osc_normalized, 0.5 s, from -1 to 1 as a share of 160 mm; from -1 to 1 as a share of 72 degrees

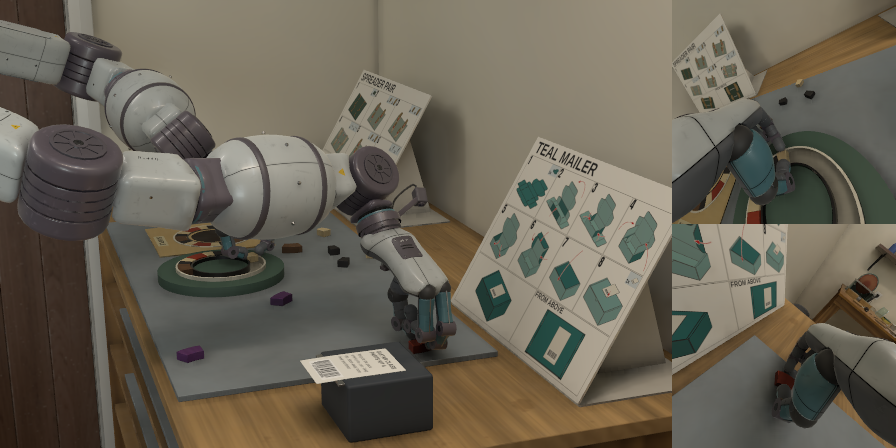R 894 -275 907, 1 0 -100, 38 -92 0, 12, tips 24 35 133, 26 81 136, 9 54 93. L 672 156 922, 1 0 -100, -80 -59 -1, 7, tips 24 -37 133, 27 -74 135, 9 -55 81. Base. Camera 610 -1756 1506, 11 96 -27, 99 -12 -2

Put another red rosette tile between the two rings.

[0.000, 0.000, 0.000, 0.000, 0.000, 0.000, 0.90, 0.001, -0.019, -0.005, 0.004, -0.021, -0.005, 0.000, 0.000, 0.000, 0.010, 0.016, 0.145, 0.000, 0.000, -0.028, 0.76, 0.000, 0.043, 0.000, -0.006, -0.056, 0.000, 0.000, 0.003, 0.036, 0.000, 0.000, 0.000]
